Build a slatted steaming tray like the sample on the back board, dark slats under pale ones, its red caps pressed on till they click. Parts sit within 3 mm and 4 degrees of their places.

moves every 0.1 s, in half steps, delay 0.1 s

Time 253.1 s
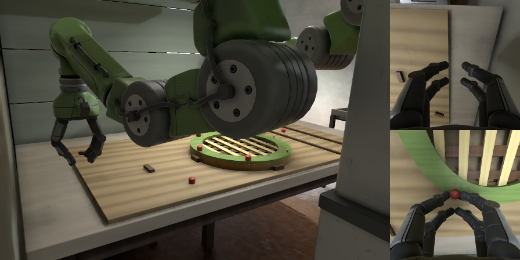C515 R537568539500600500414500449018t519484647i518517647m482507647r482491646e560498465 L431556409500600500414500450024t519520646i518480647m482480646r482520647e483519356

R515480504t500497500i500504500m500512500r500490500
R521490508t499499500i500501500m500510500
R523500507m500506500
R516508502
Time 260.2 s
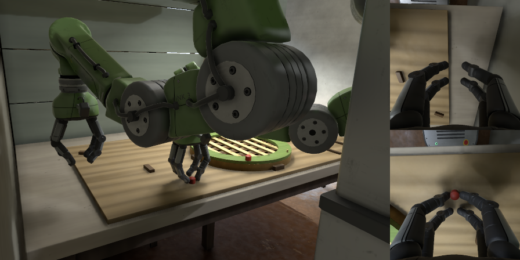C515 R494577433500600500414500449016t518484647i518516647m482511647r482490647e562535401 L431556408500600501414500450024t519520646i518480647m482480646r482520647e483519357

Rm500495500r500505500
Rt500503499i500497499m500498499r500502499
Rt500507498i500492498m500494497r500506497
Rt500510496i500487495m500490494r500510494
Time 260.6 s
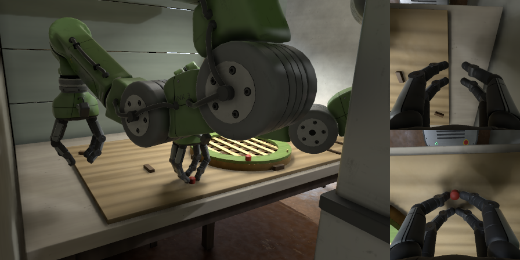C515 R494577433500600500414500449015t518485647i518516647m482507647r482493647e562535401 L431556408500600501414500450024t519520646i518480647m482480646r482520647e483519357

R502490500t500510496i500486494m500488494r500512494
R502474500t500510496i500485494
R506454503
R513438511
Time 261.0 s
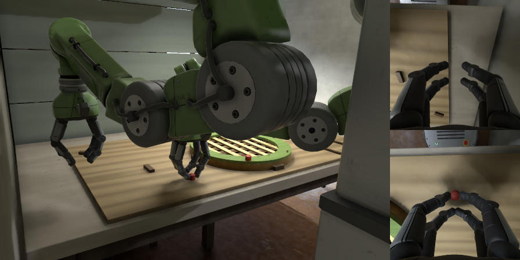C515 R494573433500600500414500449013t518486647i518515646m482506645r482494645e562534401 L431556408500600501414500450024t519520646i518480647m482480646r482520647e483519357

R530438529
R550454552
R567472571
R576488578
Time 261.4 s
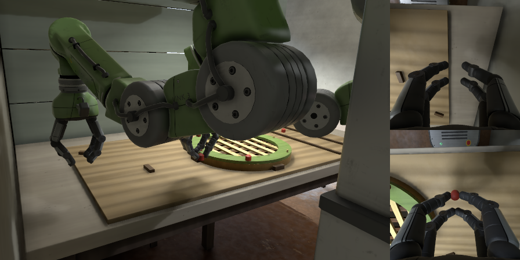C515 R502562441499600500414499449013t518486647i518515646m482506645r482494645e563527403 L431556408500600501414500450024t519520646i518480647m482480646r482520647e483519357

R578498581
R576500582
R576500580
R578500581
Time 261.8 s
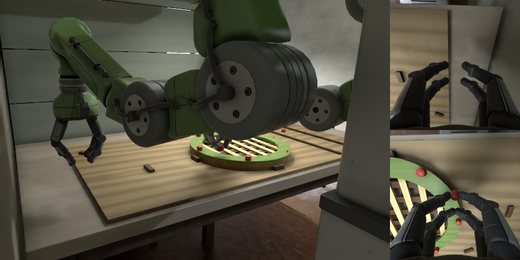C515 R518562459499600499414499449013t518486647i518515646m482506645r482494645e568524406 L431556408500600501414500450024t519520646i518480647m482480646r482520647e483519357

R578500581
R578498581
R576498582
R576500582
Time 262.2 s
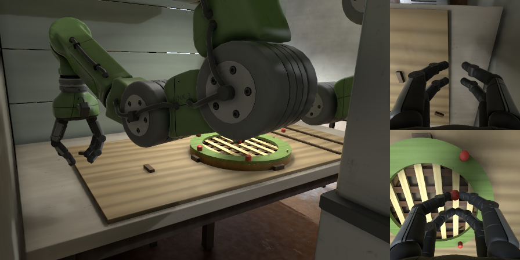C515 R534562476499600499414499449013t518486647i518515646m482506645r482494645e571523412 L431556408500600501414500450024t519520646i518480647m482480646r482520647e483519357

R576500582
R576498582
R576498582
R576498580
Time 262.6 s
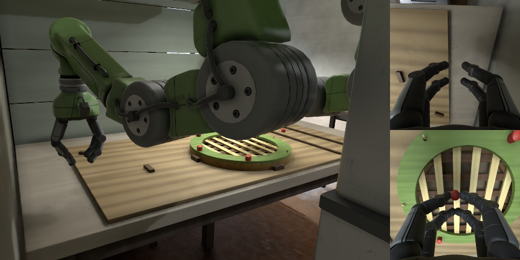C515 R550562494499600499414499449013t518486647i518515646m482506645r482494645e572521423 L431556408500600501414500450024t519520646i518480647m482480646r482520647e483519357

R576498580
R576498582
R569500572
R555500560
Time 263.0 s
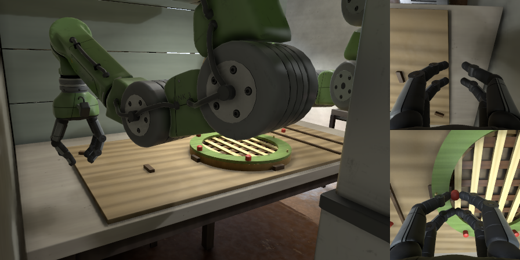C515 R566562512499600499414499449013t518486647i518515646m482506645r482494645e576517436 L431556408500600501414500450024t519520646i518480647m482480646r482520647e483519356

R537502540
R516506518
R502506504
hold
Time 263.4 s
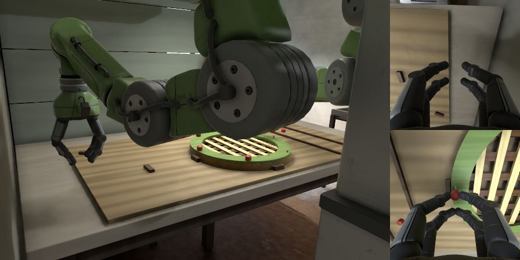C515 R572563519499600499414499449013t518486647i518515646m482506645r482494645e579515444 L431556409500600500414500450024t519520646i518480647m482480646r482520647e483519356

hold
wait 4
R500498496
hold
hold
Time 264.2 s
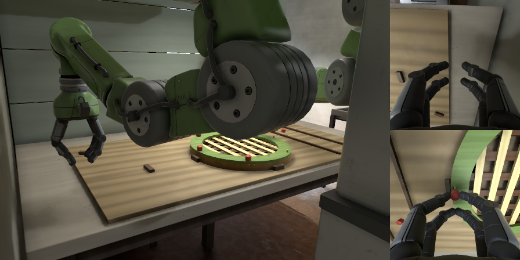C515 R572563519500600500414500449013t518486647i518515646m482506645r482494645e579516444 L431556408500600500414500450024t519520646i518480647m482480646r482520647e483519356

hold
R500498498
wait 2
R501498494
R503500490
R505506489
R505512491
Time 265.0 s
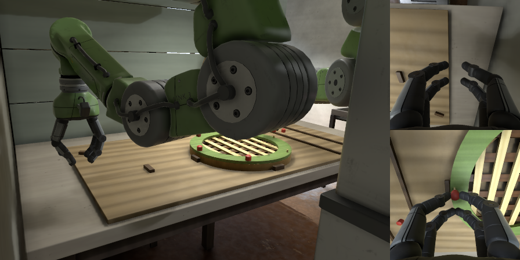C515 R572563518500600500414500449013t518486647i518515646m482506645r482494645e579516443 L431556408500600500414500450024t519520646i518480647m482480646r482520647e483519356

R502512496
R500508498
R500506498
R500506498
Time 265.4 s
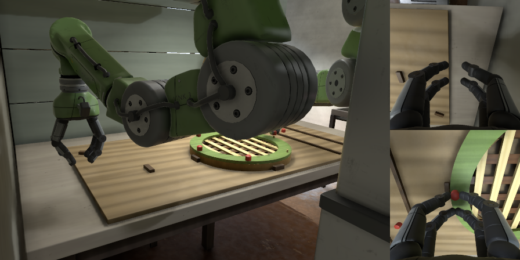C515 R573566518500600500414500449013t518486647i518515646m482506645r482494645e579518442 L431556409500600500414500450024t519520646i518480647m482480646r482520647e483519356

R500506498
R500504498
hold
R502502496
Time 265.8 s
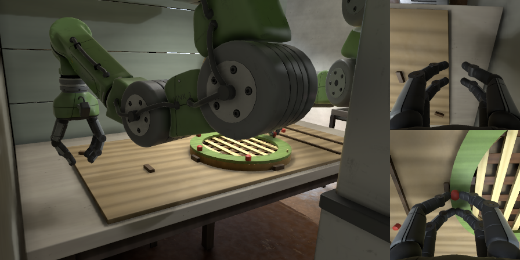C515 R572567518500600500414500449013t518486647i518515646m482506645r482494645e579518442 L431556408500600500414500450024t519520646i518480647m482480646r482520647e483519356

hold
hold
R500498498
hold
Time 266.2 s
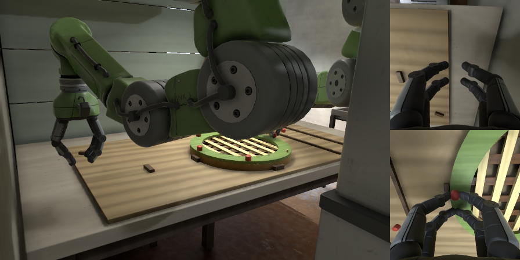C515 R573568517500600500414500449013t518486647i518515646m482506645r482494645e579519442 L431556408500600500414500450024t519520646i518480647m482480646r482520647e483519356

hold
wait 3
R500500498t500505499i500493498m500494498r500506498
R500502498t500501500i500499500m500499500r500501500
Rt500499500i500501500m500501500r500499500
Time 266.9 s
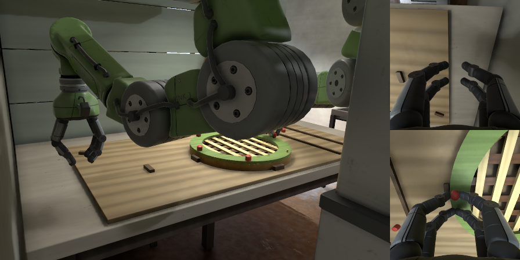C515 R573568517500600500414500449014t518486647i518515647m482506646r482494646e579519442 L431556408500600500414500450024t519520646i518480647m482480646r482520647e483519356

R500498498t500499500i500502500m500502500r500498500
R500488498t500498499i500502499m500502499r500498499
R502476498t500497499i500502499m500503499r500497499
R506474501t500494499i500506500m500510500r500489500
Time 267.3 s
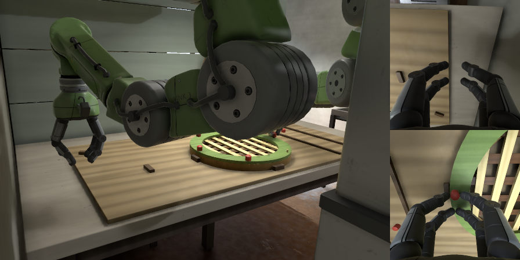C515 R573567518500600500414500449018t518483647i518518646m482508645r482492646e579519442 L431556409500600500414500450024t519520646i518480647m482480646r482520647e483519356

R513482507t500497500i500504500m500510501r500489501
R519490510i500501500m500509501
R522500512
R515508506
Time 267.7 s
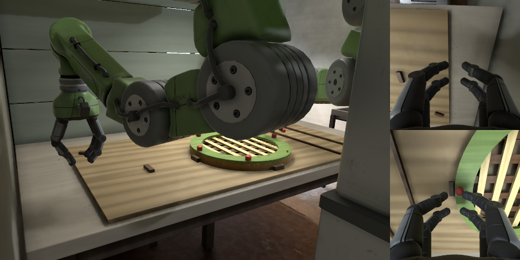C515 R576564519500600500414500449026t518480646i518521646m482518646r482482646e580516443 L431556408500600500414500450024t519520646i518480647m482480646r482520647e483519356

R504514500
R499518494
R499522490i500500501
R499530490r500499500
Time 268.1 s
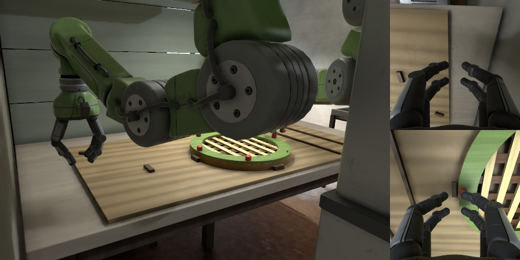C515 R576566520499600500414500449023t518480647i518519645m482520646r482481646e581517444 L431556408500600501414500450024t519520646i518480647m482480646r482520647e483519356

R501536490i500502503
R503536492i500505504
Ri500507506
Ri500510508
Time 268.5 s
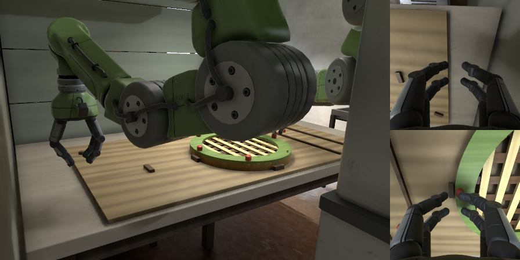C515 R575567519499600500414499450018t518480647i518514641m482520646r482480646e580518444 L431556408500600501414500449024t519520646i518480647m482480646r482520647e483519357

Ri500511509
R509528495i500513509
R510514499i500515510
R510496503i500516509
R508482503i500516508
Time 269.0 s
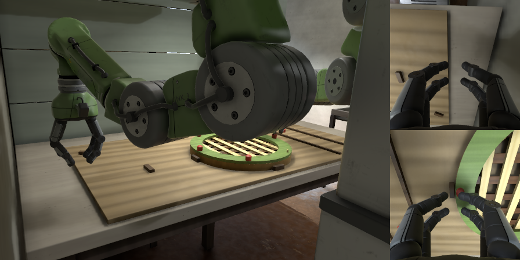C515 R576566519499600500414499450019t518480647i518515644m482520646r482480646e580517444 L431556408500600501414500450024t519520646i518480647m482480646r482520647e483519357

R504472500i500515505
R502474498
R500484496i500495496
Ri500490495
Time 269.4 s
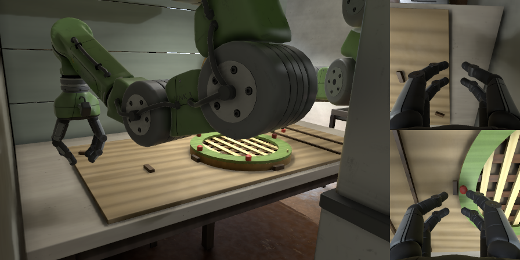C515 R577562520500600500414499449035t518480647i518531652m482520646r482480646e581515445 L432556409500600500414500450024t519520646i518480647m482480646r482520647e483519357

Ri500491495
Ri500495498 B500499500
Ri500498499 B500494501
B499483504
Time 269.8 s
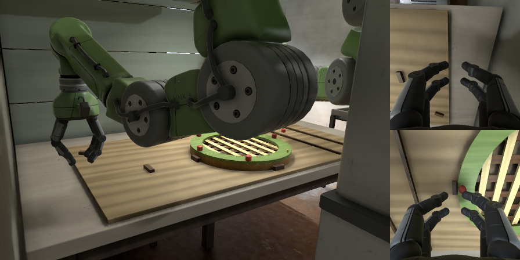C515 R577562520500600500414500449025t518480647i518521647m482520646r482480646e581515445 L431556408500600501414500450024t519520646i518480647m482480646r482520647e483519357

B499470507
B499459509
B499451510
B498445512
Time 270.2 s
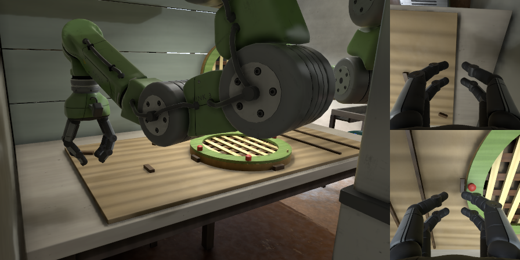C515 R583561525500600500415500448024t518480647i518520647m482520646r482480646e589515451 L439556411500600501415501448024t519520646i518480647m482480646r482520647e493519361

B498442513
B498442513
B499445512
B499450511
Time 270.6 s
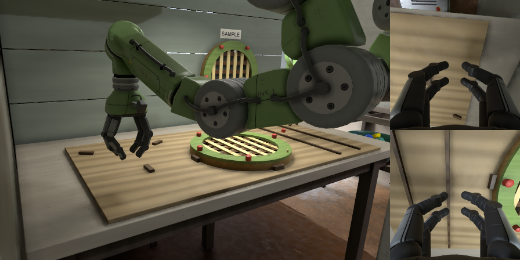C515 R598562539500600500417500445024t518480647i518520647m482520646r482480646e606515464 L459556419500600500417500445024t519520646i518480647m482480646r482520647e513519370

B499458509
B499469507
B499481504
hold
